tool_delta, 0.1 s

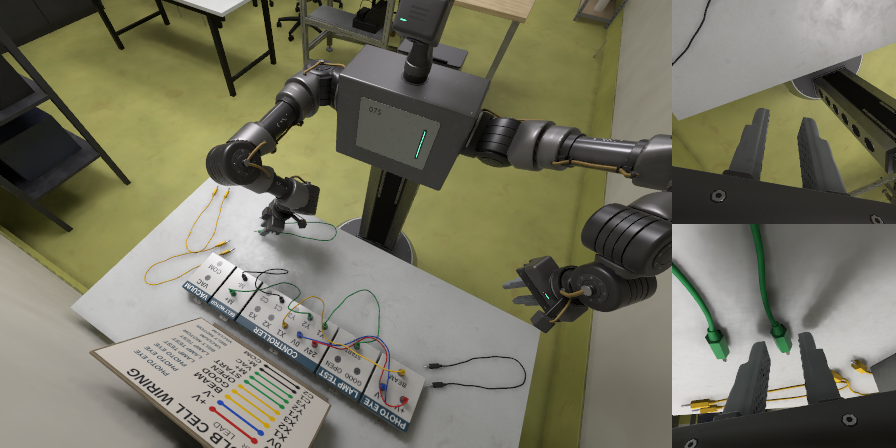R -231 921 558, -57 82 -1, 2 0 -100, 26. L 402 612 220, -10 96 27, -51 -28 82, 26. Base. Camera 946, 2 84 53, 100 -3 0

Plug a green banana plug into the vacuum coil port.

R503500509500500500500 L499500500 B500500500
